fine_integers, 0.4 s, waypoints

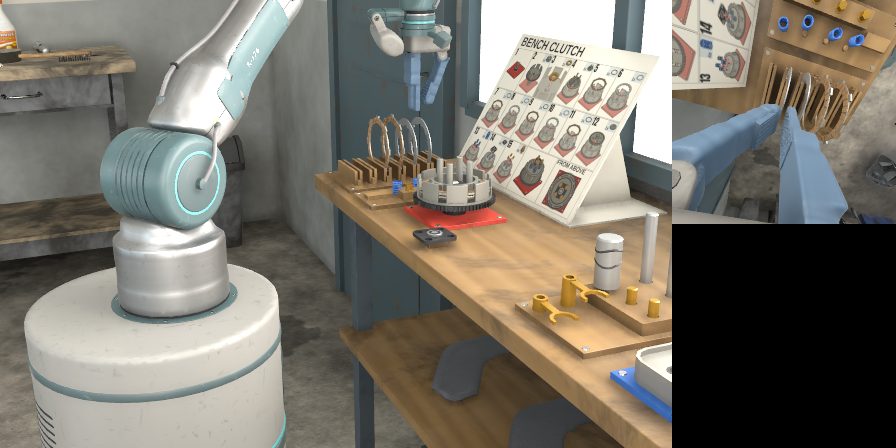R 651 309 137, 0 2 -100, -98 19 0, 7. Base. Camera -291 -1059 437, 46 83 -31, 87 -49 -3
65122,30933,13711,-19943,24119,237,685,0,0,0

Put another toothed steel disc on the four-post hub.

65257,30556,9670,-19841,24219,240,842,-1,-1,-2
